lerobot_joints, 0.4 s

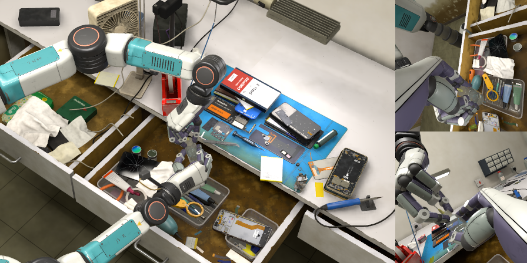R joints 68 -8 -75 53 2 8 119, 605 347 128, -15 96 -23, 91 23 35, 29, tips 16 22 123, 22 66 123, 4 66 123, -13 65 120, -28 62 108. L joints 106 49 -97 58 119 -104 -148, 589 359 160, 33 -13 -93, 87 43 25, 13, tips 12 -33 122, 24 -60 122, 6 -62 123, -8 -29 64, -17 -31 56. Torso joints 299. Camera 786 -728 1521, -10 63 -77, 98 21 5
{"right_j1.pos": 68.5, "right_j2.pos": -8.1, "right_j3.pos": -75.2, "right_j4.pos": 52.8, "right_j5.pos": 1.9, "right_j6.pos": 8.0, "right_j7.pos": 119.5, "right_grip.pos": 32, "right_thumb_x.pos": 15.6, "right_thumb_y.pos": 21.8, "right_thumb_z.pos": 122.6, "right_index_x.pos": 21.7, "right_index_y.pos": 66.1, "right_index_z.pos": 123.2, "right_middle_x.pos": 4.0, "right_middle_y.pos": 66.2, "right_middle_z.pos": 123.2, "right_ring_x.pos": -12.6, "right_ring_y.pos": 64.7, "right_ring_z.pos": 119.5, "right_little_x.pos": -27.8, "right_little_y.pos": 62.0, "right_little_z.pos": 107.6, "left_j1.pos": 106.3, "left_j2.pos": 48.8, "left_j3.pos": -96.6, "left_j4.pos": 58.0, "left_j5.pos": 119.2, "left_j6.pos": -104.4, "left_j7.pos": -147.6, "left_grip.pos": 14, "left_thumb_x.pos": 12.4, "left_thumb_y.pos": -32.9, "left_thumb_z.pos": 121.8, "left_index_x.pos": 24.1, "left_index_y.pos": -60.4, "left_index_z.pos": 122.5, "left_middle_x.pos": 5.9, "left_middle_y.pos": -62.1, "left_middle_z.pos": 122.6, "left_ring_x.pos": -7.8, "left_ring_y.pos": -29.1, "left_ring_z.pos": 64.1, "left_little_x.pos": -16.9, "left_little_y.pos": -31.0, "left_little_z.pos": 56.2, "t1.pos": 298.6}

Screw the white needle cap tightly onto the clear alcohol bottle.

{"right_j1.pos": 68.8, "right_j2.pos": -8.0, "right_j3.pos": -75.8, "right_j4.pos": 52.8, "right_j5.pos": 2.2, "right_j6.pos": 8.0, "right_j7.pos": 120.0, "right_grip.pos": 35, "right_thumb_x.pos": 15.5, "right_thumb_y.pos": 19.3, "right_thumb_z.pos": 122.1, "right_index_x.pos": 21.8, "right_index_y.pos": 68.3, "right_index_z.pos": 123.4, "right_middle_x.pos": 4.0, "right_middle_y.pos": 69.2, "right_middle_z.pos": 122.5, "right_ring_x.pos": -12.6, "right_ring_y.pos": 67.7, "right_ring_z.pos": 119.5, "right_little_x.pos": -27.8, "right_little_y.pos": 65.4, "right_little_z.pos": 107.6, "left_j1.pos": 106.3, "left_j2.pos": 48.6, "left_j3.pos": -96.6, "left_j4.pos": 57.8, "left_j5.pos": 119.1, "left_j6.pos": -104.5, "left_j7.pos": -147.8, "left_grip.pos": 0, "left_thumb_x.pos": 13.1, "left_thumb_y.pos": -51.7, "left_thumb_z.pos": 114.8, "left_index_x.pos": 22.1, "left_index_y.pos": -50.3, "left_index_z.pos": 119.6, "left_middle_x.pos": 6.0, "left_middle_y.pos": -53.2, "left_middle_z.pos": 119.2, "left_ring_x.pos": -8.2, "left_ring_y.pos": -28.9, "left_ring_z.pos": 63.3, "left_little_x.pos": -16.7, "left_little_y.pos": -31.0, "left_little_z.pos": 57.3, "t1.pos": 298.6}
